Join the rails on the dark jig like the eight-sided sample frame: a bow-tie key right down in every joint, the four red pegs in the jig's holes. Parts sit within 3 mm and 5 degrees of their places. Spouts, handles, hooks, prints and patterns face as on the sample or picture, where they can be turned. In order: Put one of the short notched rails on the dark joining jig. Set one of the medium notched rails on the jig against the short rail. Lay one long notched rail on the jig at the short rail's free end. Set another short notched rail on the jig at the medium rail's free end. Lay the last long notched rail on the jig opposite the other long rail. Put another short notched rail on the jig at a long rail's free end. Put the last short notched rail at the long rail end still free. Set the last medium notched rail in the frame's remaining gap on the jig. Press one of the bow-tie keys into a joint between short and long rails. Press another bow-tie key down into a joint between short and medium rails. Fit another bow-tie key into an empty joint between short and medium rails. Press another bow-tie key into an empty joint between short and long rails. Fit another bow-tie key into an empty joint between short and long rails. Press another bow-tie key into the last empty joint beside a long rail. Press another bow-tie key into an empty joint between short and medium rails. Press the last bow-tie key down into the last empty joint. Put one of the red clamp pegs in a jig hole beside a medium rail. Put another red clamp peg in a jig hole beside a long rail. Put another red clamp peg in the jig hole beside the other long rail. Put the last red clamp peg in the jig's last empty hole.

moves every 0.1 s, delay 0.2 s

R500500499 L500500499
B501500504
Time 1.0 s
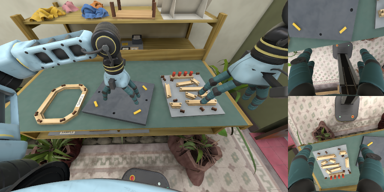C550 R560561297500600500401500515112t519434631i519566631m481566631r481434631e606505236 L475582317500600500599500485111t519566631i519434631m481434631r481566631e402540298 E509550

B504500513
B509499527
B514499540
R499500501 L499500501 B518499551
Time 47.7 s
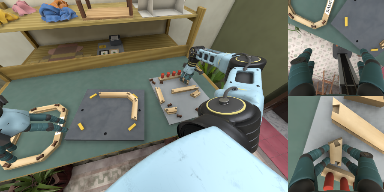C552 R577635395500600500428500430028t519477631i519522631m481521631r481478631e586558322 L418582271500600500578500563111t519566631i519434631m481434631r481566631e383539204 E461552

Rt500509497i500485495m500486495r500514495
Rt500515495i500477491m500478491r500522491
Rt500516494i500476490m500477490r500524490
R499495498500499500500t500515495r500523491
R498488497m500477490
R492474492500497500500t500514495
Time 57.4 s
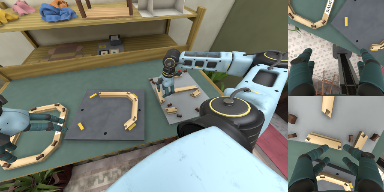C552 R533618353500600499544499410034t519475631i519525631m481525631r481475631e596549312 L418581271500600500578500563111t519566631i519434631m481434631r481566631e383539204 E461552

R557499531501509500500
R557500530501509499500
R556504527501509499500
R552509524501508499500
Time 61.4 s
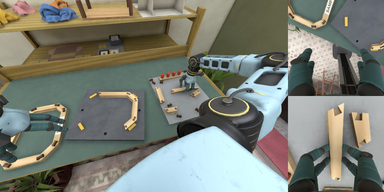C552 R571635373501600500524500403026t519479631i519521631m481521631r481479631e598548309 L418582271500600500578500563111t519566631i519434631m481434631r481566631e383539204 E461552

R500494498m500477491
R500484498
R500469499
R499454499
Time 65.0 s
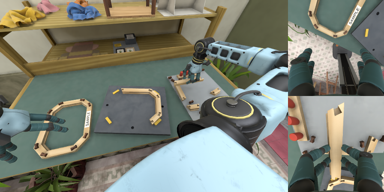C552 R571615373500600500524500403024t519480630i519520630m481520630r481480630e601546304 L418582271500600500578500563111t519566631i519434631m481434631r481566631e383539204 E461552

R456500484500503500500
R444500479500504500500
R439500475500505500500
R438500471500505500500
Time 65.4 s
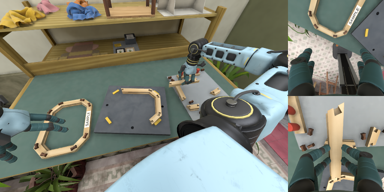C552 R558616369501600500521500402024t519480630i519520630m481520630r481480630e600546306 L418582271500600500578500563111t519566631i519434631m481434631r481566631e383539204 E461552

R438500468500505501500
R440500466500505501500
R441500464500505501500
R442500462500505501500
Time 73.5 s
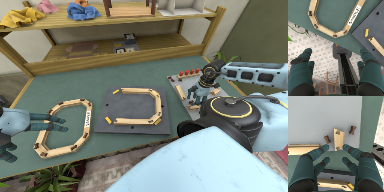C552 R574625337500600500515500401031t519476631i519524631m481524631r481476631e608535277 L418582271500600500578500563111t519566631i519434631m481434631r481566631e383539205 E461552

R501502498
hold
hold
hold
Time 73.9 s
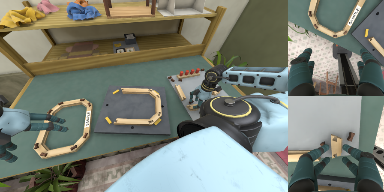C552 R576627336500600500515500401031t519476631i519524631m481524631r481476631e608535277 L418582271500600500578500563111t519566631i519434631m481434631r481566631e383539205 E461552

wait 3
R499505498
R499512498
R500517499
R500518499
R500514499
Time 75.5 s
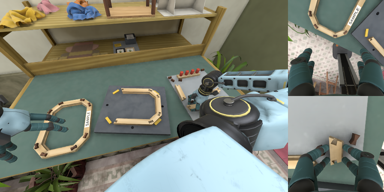C552 R576635335500600500515500401029t519477631i519523631m481523631r481477631e608536281 L418582271500600500578500563111t519566631i519434631m481434631r481566631e383539205 E461552

Rt500504499i500495499m500495499r500505499
R500500499t500509496i500485495m500486495r500514495
Rt500515494i500476490m500477490r500523490
R499496499t500516493i500475489m500475489r500524489
R498488499500499500500t500515494m500476490r500523490e501501494
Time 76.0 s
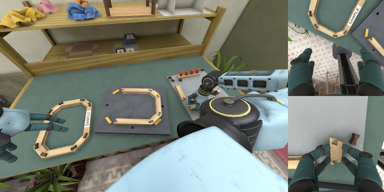C552 R576635335500600500515500401024t519480631i519521631m481521631r481480631e608536281 L418582271500600500578500563111t519566631i519434631m481434631r481566631e383539205 E461552

R491475501500498500500
R480459504501497500500
R467454506500496500500
R458459508500494500500
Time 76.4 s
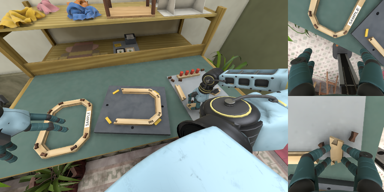C552 R573628336500600500517500401024t519481630i519521631m481520631r481480631e608536279 L418582271500600500578500563111t519566631i519434631m481434631r481566631e383539205 E461552

R452472510500493500500
R450486510500493501500e495515536
R450495510500493501500
R450498510500493501500
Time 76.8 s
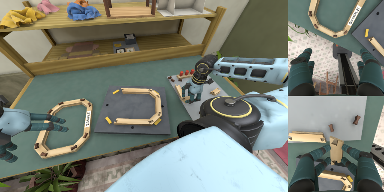C552 R558617340501600500524500403024t519481630i519521631m481520631r481480631e607538287 L418582271500600500578500563111t519566631i519434631m481434631r481566631e383539205 E461552

R449499509500493500500
R449499509500493500500
R449499509500493501500
R450499509500493501500
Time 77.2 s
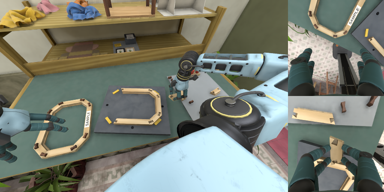C552 R540617343501600500532499405024t519481630i519521631m481520631r481480631e602544302 L418582271500600500578500563111t519566631i519434631m481434631r481566631e383539205 E461552

R450499508501493501500
R450499508501493501500
R450499508501493501500
R450499508500493500500
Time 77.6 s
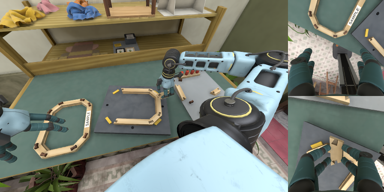C552 R523616346500600500540500408024t519481630i519521631m481520631r481480631e593551317 L418582271500600500578500563111t519566631i519434631m481434631r481566631e383539204 E461552

R450499508500493500500
R449499508501493500500e457516529
R449500508501493501500
R450499508501493501500
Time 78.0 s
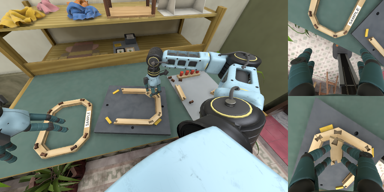C552 R506617350501600499548499412024t519481630i519521631m481520631r481480631e579559328 L418582271500600500578500563111t519566631i519434631m481434631r481566631e383539204 E461552

R450499507500493501500
R450499507501493501500
R450499508501493500500
R450499508501492500500
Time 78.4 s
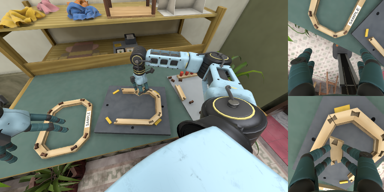C552 R488617353500600499555499416024t519481630i519521631m481520631r481480631e562563335 L418582271500600500578500563111t519566631i519434631m481434631r481566631e383539204 E461552

R450499507501493501500t500514495
R450499507501493501500
R452501507501493501500
R453504507501493501500
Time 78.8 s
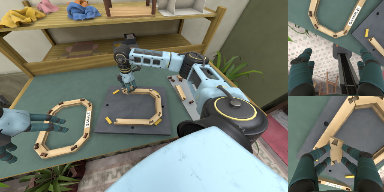C552 R471617355501600499562499421024t519481630i519521631m481520631r481480631e545565338 L418582271500600500578500563111t519566631i519434631m481434631r481566631e383539204 E461552

R459510506501494501500
R467517505501495501500
R478519503
R489516502
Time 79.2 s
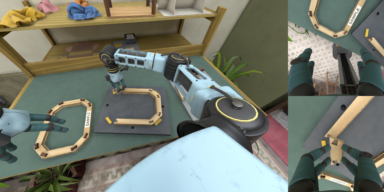C552 R456620358501600499568499426024t519481630i519521631m481520631r481480631e529566336 L418582271500600500578500563111t519566631i519434631m481434631r481566631e384539204 E461552

R496509501
hold
hold
R501500500
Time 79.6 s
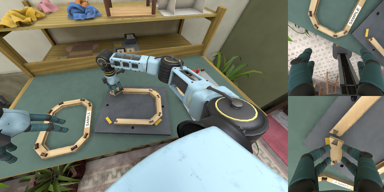C552 R453624358500600500569500427024t519481630i519521631m481520631r481480631e526567335 L418582271500600500578500563111t519566631i519434631m481434631r481566631e384539204 E461552

hold
R501500500500499500500
R501499499
hold
R501500499
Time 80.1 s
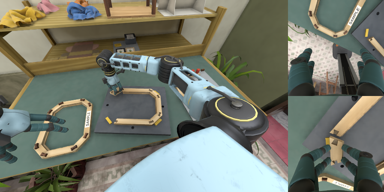C552 R453624358500600500569500428024t519481630i519521631m481520631r481480631e526567335 L418582271500600500578500563111t519566631i519434631m481434631r481566631e384539204 E461552

R501506500499500500500
R501512501498499499500
R501516501
R501516500
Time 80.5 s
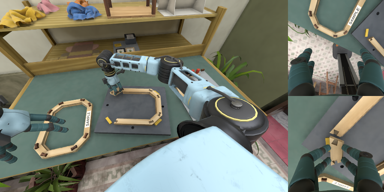C552 R452626359501600499569499428024t519481630i519521631m481520631r481480631e525568335 L418582271500600500578500563111t519566631i519434631m481434631r481566631e383539204 E461552

R501512500
R501507500
R502504501
R502502502
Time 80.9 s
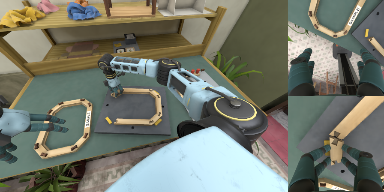C552 R453631359501600498570498428024t519481630i519521631m481520631r481480631e524570334 L418582271500600500578500563111t519566631i519434631m481434631r481566631e384539204 E461552

R502501502
hold
R501500500
hold
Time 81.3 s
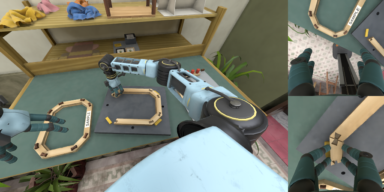C552 R453631360501600498570498428024t519481630i519521631m481520631r481480631e524570334 L418582271500600500578500563111t519566631i519434631m481434631r481566631e383539204 E461552

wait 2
Rt500513496i500475489m500475489
R502500499
hold
R502500500
hold
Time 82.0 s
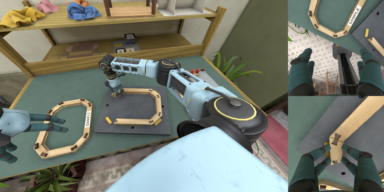C552 R453632360501600498570498428024t519480631i519520631m481520631r481480631e524570334 L418582271500600500578500563111t519566631i519434631m481434631r481566631e384539204 E461552

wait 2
Rt500507498i500487496m500487496r500512496
Rt500501500i500501500m500501500r500501500
Rt500498500i500502500m500502500r500498500
Rt500496500i500503500m500504500r500497500
Rr500497500
hold
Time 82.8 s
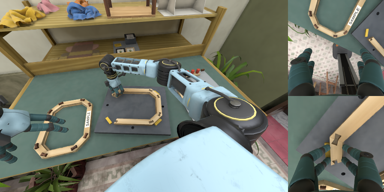C552 R453632360501600498570498428028t519478631i519523631m481523631r481478631e524570334 L418582271500600500578500563111t519566631i519434631m481434631r481566631e384539204 E461552

R501499499t500499500i500501500
Rt500499500i500501500r500499500
Rr500499500
R501498499i500501500r500499500
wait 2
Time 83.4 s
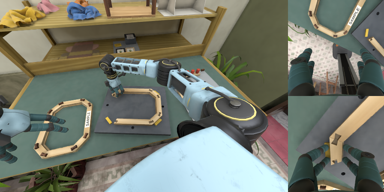C552 R453632360501600498570498428034t519475631i519525631m481525631r481475631e524570334 L418582271500600500578500563111t519566631i519434631m481434631r481566631e384539204 E461552

hold
R503492499
R508484499
R522471500500501500500
R538464501500502500500
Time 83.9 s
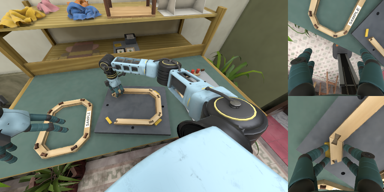C552 R454630360501600498570498428034t519475631i519525631m481525631r481475631e526569335 L418582271500600500578500563111t519566631i519434631m481434631r481566631e384539204 E461552

R554469501
R565481502500502500500
R570492502500503500500
R572497502
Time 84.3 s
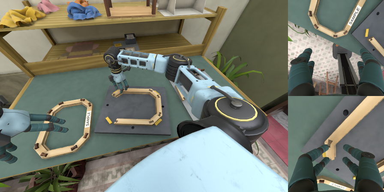C552 R467620361501600499569499427034t519475631i519525631m481525631r481475631e543565338 L418582271500600500578500563111t519566631i519434631m481434631r481566631e384539204 E461552

R572499501500503499500
R572500501499503499500
R572500501499503499500
R572500502
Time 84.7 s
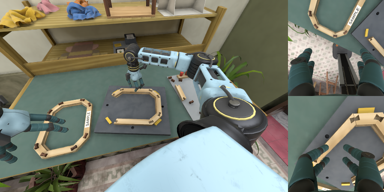C552 R491619362500600500566500425034t519475631i519525631m481525631r481475631e565563334 L418582271500600500578500563111t519566631i519434631m481434631r481566631e383539204 E461552

R572500502500502499500
R571499502500503500500
R571499501500503500500
R571499501500503499500
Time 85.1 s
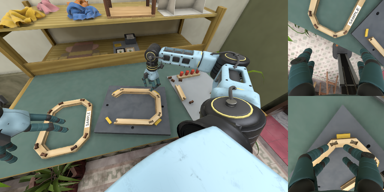C552 R515619363500600499564499423034t519475631i519525631m481525631r481475631e584557324 L418582271500600500578500563111t519566631i519434631m481434631r481566631e383539204 E461552

R571499501500503499500
R570499501e528482466
R570499501500503500500
R570499501
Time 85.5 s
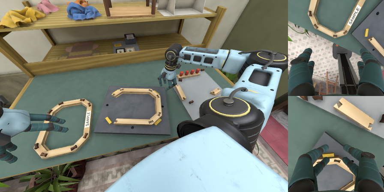C552 R539619364500600499561499421034t519475631i519525631m481525631r481475631e596549312 L418582271500600500578500563111t519566631i519434631m481434631r481566631e383539204 E461552

R571499501500503500500
R571499501500503499500
R570499501500503499500
R570499502501503499500
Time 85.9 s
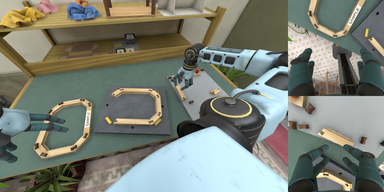C552 R564619365499600499559500419034t519475631i519525631m481525631r481475631e603543301 L418582271500600500578500563111t519566631i519434631m481434631r481566631e383539204 E461552

R570499502
R570499501501502499500e505499487
R570499501500503499500e503502492
R570499501e502506498
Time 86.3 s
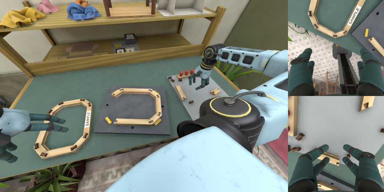C552 R588619366500600500556500417034t519475631i519525631m481525631r481475631e605541295 L418582271500600500578500563111t519566631i519434631m481434631r481566631e383539204 E461552

R567503501500503500500
R563508501
R552517501501502499500
R540522501
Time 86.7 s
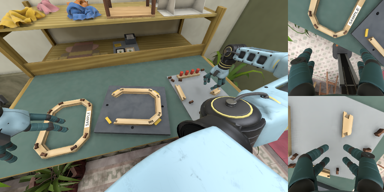C552 R612620367499600499553500416034t519475631i519525631m481525631r481475631e605543295 L418582271500600500578500563111t519566631i519434631m481434631r481566631e383539204 E461552

R524520500
R512513500
R504506499
hold
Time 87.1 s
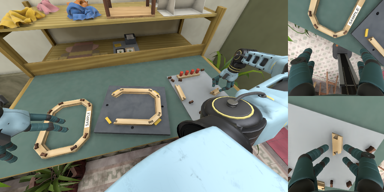C552 R625627368499600500552500415034t519475631i519525631m481525631r481475631e604546299 L418582271500600500578500563111t519566631i519434631m481434631r481566631e383539204 E461552

hold
hold
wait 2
R499499499
hold
